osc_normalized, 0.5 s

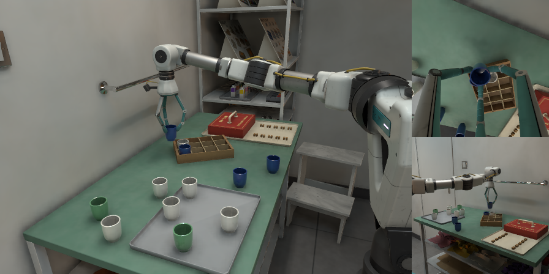R 716 -438 135, 0 0 -100, -34 -94 -1, 41, tips 0 -27 198, 23 13 199, -23 14 199. Base. Camera 295 627 548, 23 -90 -37, -97 -24 -3

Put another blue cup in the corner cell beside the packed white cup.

[-0.040, -0.476, -0.083, 0.000, 0.000, 0.000, 0.70, 0.000, 0.000, 0.000, 0.000, 0.000, 0.000, 0.000, 0.000, 0.000, 0.000, 0.000, 0.000]
